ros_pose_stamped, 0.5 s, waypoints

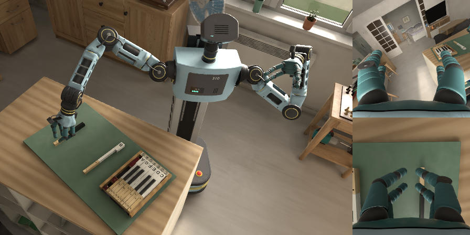R 324 -671 87, 31 -29 -91, -69 -72 -1, 15, tips 19 -16 131, 19 16 131, -19 16 131, -19 -16 131. L 278 257 440, 74 -67 -8, -63 -65 -42, 112, tips 19 66 131, 19 -66 131, -19 -66 131, -19 66 131. Base. Camera 1109 -341 1184, -63 14 -76, 8 99 12
right_pose: {position: {x: 0.3240, y: -0.6711, z: 0.0866}, orientation: {x: 0.905, y: -0.366, z: 0.203, w: 0.079}}
right_gripper: {position: 0.0153}
right_thumb: {thumb_x: 0.0189, thumb_y: -0.0156, thumb_z: 0.1305}
right_index: {index_x: 0.0186, index_y: 0.0159, index_z: 0.1307}
right_middle: {middle_x: -0.0186, middle_y: 0.0162, middle_z: 0.1306}
right_ring: {ring_x: -0.0186, ring_y: -0.0163, ring_z: 0.1311}
left_pose: {position: {x: 0.2784, y: 0.2568, z: 0.4400}, orientation: {x: 0.612, y: -0.406, z: 0.671, w: 0.099}}
left_gripper: {position: 0.1117}
left_thumb: {thumb_x: 0.0186, thumb_y: 0.0661, thumb_z: 0.1310}
left_index: {index_x: 0.0186, index_y: -0.0662, index_z: 0.1310}
left_middle: {middle_x: -0.0186, middle_y: -0.0662, middle_z: 0.1310}
left_ring: {ring_x: -0.0186, ring_y: 0.0662, ring_z: 0.1310}
base: {forward: 0.0000, left: 0.0000, turn_left: 0.000}

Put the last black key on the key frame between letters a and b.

right_pose: {position: {x: 0.3009, y: -0.6952, z: 0.0636}, orientation: {x: 0.912, y: -0.369, z: 0.169, w: 0.068}}
right_gripper: {position: 0.0150}
right_thumb: {thumb_x: 0.0189, thumb_y: -0.0154, thumb_z: 0.1305}
right_index: {index_x: 0.0186, index_y: 0.0156, index_z: 0.1307}
right_middle: {middle_x: -0.0186, middle_y: 0.0168, middle_z: 0.1307}
right_ring: {ring_x: -0.0186, ring_y: -0.0167, ring_z: 0.1308}
left_pose: {position: {x: 0.2785, y: 0.2565, z: 0.4400}, orientation: {x: 0.613, y: -0.405, z: 0.671, w: 0.099}}
